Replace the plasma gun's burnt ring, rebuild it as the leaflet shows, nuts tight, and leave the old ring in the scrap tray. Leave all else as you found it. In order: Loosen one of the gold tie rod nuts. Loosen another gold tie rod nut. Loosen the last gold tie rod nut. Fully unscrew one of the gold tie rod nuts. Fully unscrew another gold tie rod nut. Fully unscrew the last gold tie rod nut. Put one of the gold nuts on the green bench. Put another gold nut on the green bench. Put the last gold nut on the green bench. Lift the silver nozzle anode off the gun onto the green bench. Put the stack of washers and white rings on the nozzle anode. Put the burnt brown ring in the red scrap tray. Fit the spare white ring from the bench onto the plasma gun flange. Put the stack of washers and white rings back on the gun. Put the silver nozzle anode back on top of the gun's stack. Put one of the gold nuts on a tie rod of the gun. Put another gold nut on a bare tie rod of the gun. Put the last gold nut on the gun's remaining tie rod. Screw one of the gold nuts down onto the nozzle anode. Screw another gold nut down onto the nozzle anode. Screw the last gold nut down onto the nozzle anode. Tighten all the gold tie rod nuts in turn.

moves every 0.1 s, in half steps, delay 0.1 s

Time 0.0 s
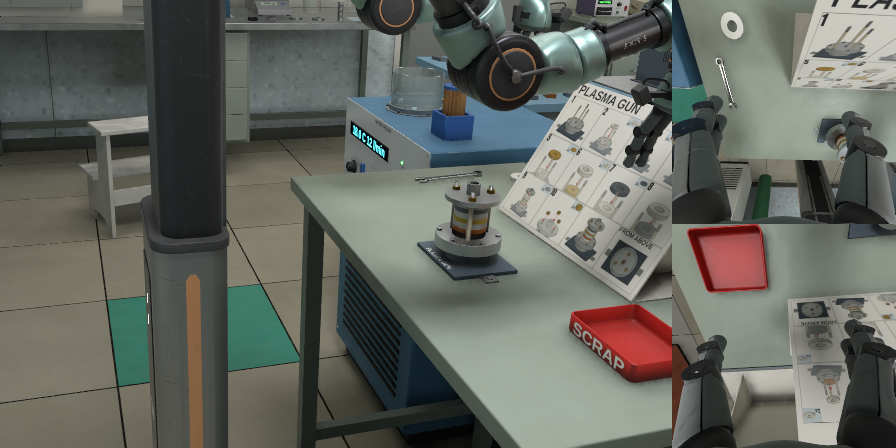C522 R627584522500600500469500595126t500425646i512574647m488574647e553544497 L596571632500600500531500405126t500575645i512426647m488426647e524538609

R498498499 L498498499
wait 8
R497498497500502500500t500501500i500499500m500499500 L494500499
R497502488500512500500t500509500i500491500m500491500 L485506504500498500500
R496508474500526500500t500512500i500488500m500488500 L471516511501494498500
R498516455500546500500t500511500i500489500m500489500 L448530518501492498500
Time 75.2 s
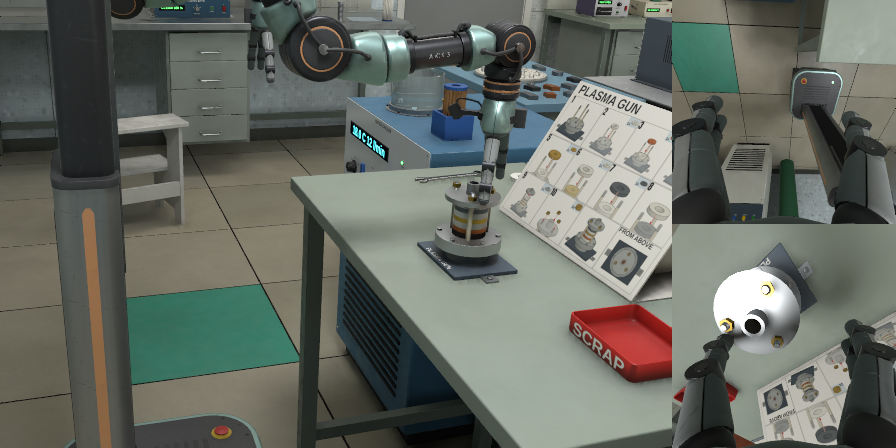C522 R571605563500600499547501588126t500432648i512574647m488574646e494549541 L463584681499600500531500405126t500575645i512426647m488426647e385545684

R514502508503612499500t500496499
R546498505503610499500t500497499
R554500463500612500500
R538500445500574500500
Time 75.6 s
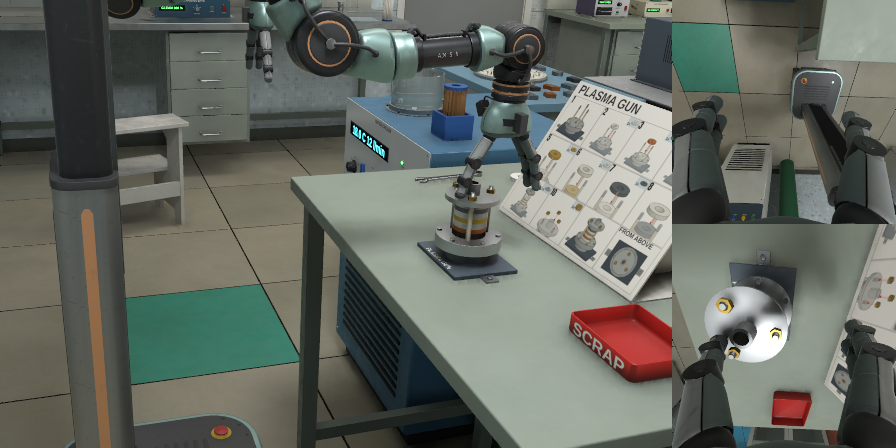C522 R576605562499600500594501534126t500426646i512574647m488574646e498546542 L462583680500600500531500405126t500575645i512426647m488426647e385545684

R507498485501492498500
R484498521502432496500t500502500
R473498532500408496500
R470498528499402497500t500504501
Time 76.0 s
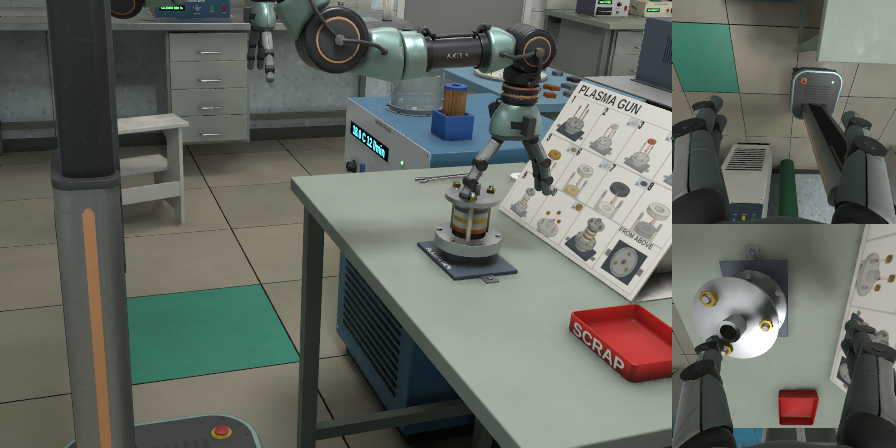C522 R577606562499600501590501544126t500422644i512574647m488574646e501545541 L462583681500600500531500405126t500575645i512426647m488426647e385545684

R469498525501400498500t500505502
R467498525501400498500
R463500523501400498500t500506503
R457498522500402500500t500507503
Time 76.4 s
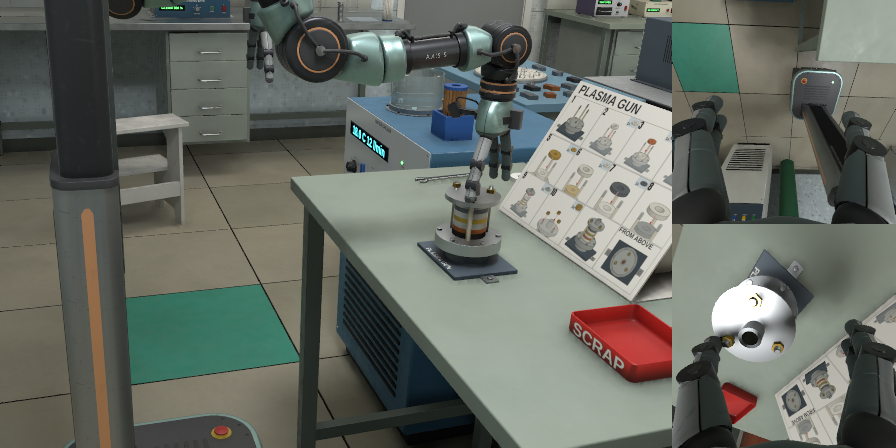C522 R569606567500600500541500591126t500421644i512574647m488574646e494548544 L462583680500600500531500405126t500575645i512426647m488426647e386545684

R450498519500402500500t500508504
R444498512502406501500t500508504
R439498503502404501500t500509504
R466498507502442501500t500510504
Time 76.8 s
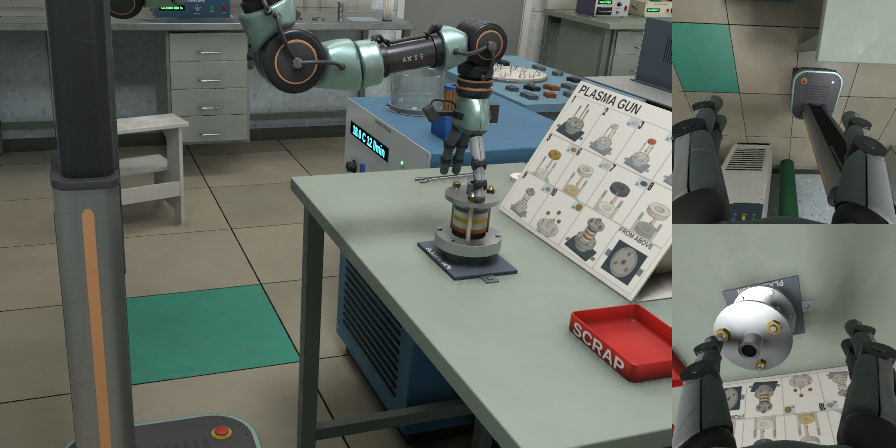C522 R558605569500600500463500593126t500422644i512574647m488574646e482554545 L462583680500600500531500405126t500575645i512426647m488426647e386545684

R528500526502522501500t500510504
R570500514502586501500t500510503
R575500466502608501500t500507502
R545500435502610501500t500504501
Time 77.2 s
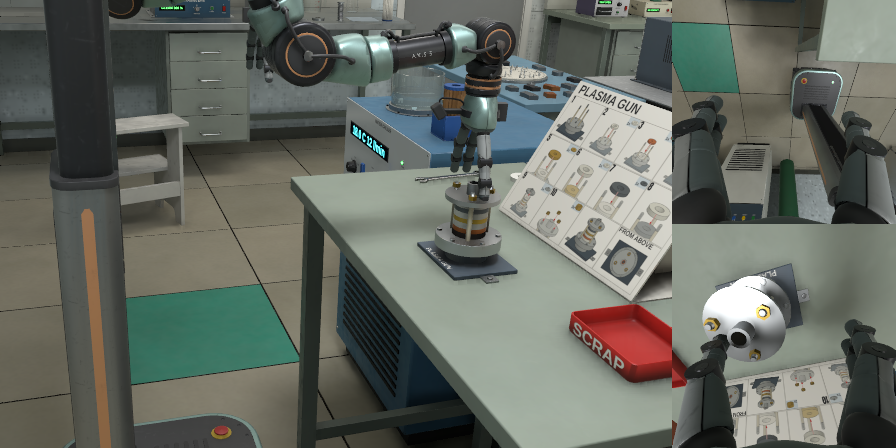C522 R569605569500600500507500600125t500432648i512574647m488574646e493549545 L462584681500600500531500405126t500575645i512426647m488426647e386545684

R500502445502612501500t500499500
R486502476503610499500t500497499
R515502507501610498500t500496499
R544500504500610500500t500497499
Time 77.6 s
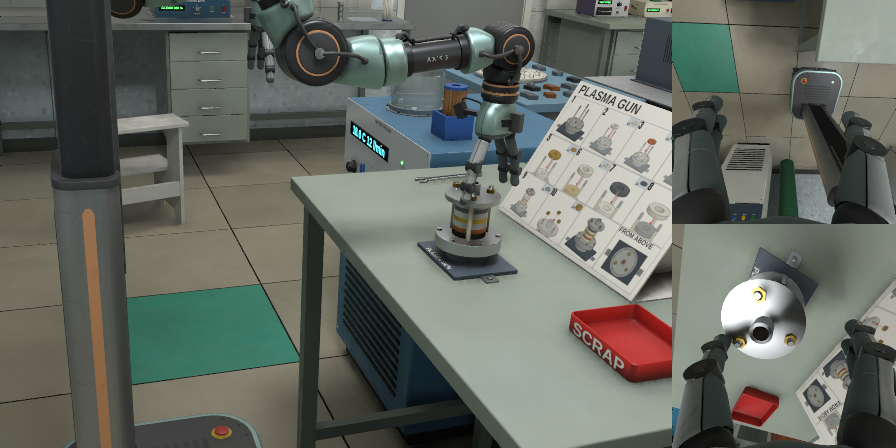C522 R572605562500600500579500562126t500427646i512574647m488574646e495548542 L462583680500600500531500405126t500575645i512426647m488426647e385544684

R551500464500612500500t500499500
R537500447501574498500
R508498482501494498500
R482498520501430498500t500502500
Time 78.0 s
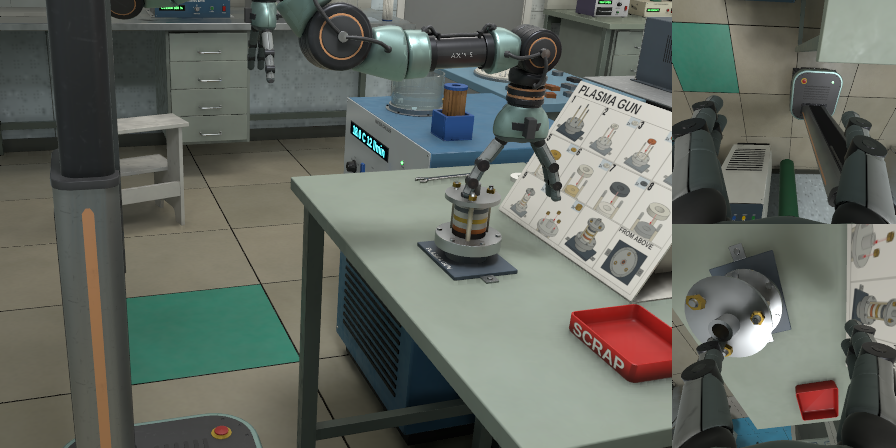C522 R579606558499600500599501516126t500423645i512574647m488574646e502543539 L463584681499600500531500405126t500575645i512426647m488426647e386545684

R472498529501408498500t500503501
R470498528501400498500t500504501
R471498526501402498500
R469500525501402498500t500505502
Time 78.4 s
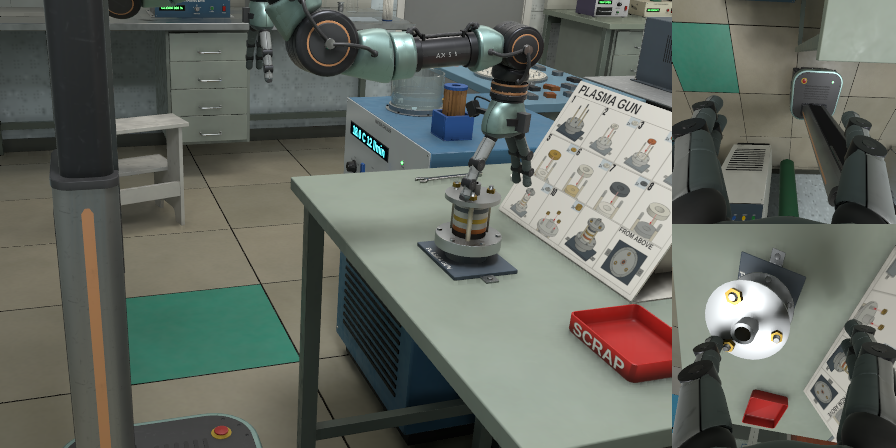C522 R572605565499600500563500578126t500422644i512574647m488574646e496547543 L462583681500600500531500405126t500575645i512426647m488426647e386545684

R463500525501402498500t500506503
R457498522501402498500t500508503
R448498518501400498500t500509504
R442498511502404501500
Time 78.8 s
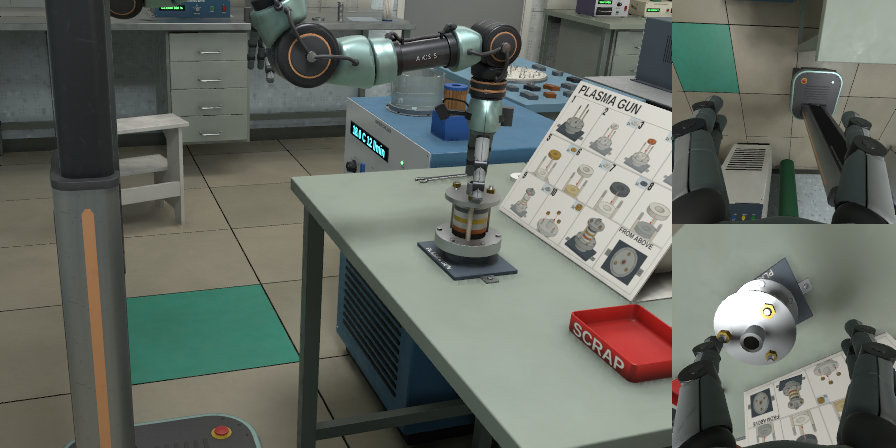C522 R565606568500600500506500600126t500422644i512574647m488574646e490550545 L463583680499600500531500405126t500575645i512426647m488426647e386545684

R437498504502406501500t500508504
R465498509502444501500t500509504
R526500525502524501500
R570500514501586503500t500509503
